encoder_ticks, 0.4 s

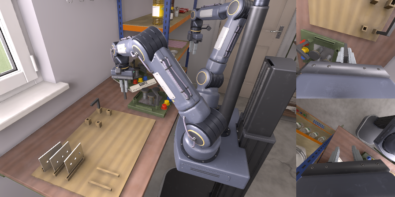R joints 46 -17 -5 101 -14 80 -85, 191 -484 1113, 0 0 -100, -58 82 0, 40. L joints -27 47 10 74 -24 73 -37, 486 -40 1001, -3 0 -100, 99 15 -3, 11. Torso joints 514. Base. Camera 112 713 1482, 26 -80 -54, -95 -31 2
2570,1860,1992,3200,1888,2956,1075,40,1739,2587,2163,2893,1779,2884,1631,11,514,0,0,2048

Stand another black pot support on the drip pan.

2570,1860,1992,3200,1888,2956,1075,40,1733,2595,2208,2900,1749,2889,1488,0,514,0,0,2048
